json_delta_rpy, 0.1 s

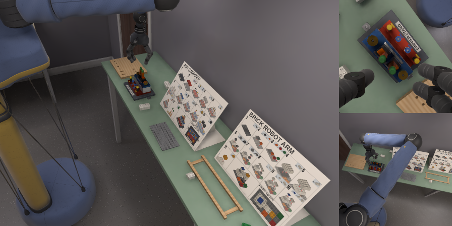R 659 -224 210, -4 3 -100, -50 87 4, 61, tips 0 -43 177, 15 42 178, -15 38 178. Base. Camera -207 -1364 1004, 54 54 -65, 73 -69 4

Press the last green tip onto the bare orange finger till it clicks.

{"arm": {"position": {"x": -7.8, "y": -1.5, "z": 10.5}, "rotation": {"roll": -0.9, "pitch": -0.8, "yaw": -6.7}, "grip": 0.46, "middle": {"middle_x": 0.0, "middle_y": 1.1, "middle_z": -0.3}}}
